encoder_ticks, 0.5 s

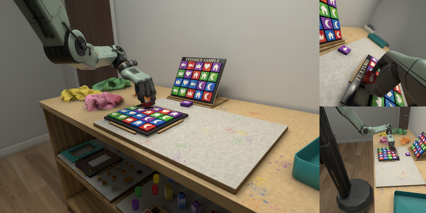R joints -31 26 61 -44 -108 117, 582 115 68, 6 -20 -98, -2 -98 20, 25, tips 20 25 148, 20 86 150, 8 53 80, -14 50 71. Torso joints 798. Base. Camera -26 -542 348, 68 65 -33, 68 -73 -5
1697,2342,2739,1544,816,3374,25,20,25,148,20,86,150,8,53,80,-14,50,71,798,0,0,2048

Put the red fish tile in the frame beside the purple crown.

1698,2347,2712,1554,832,3389,10,20,29,147,21,81,149,8,53,80,-14,51,71,798,0,0,2048
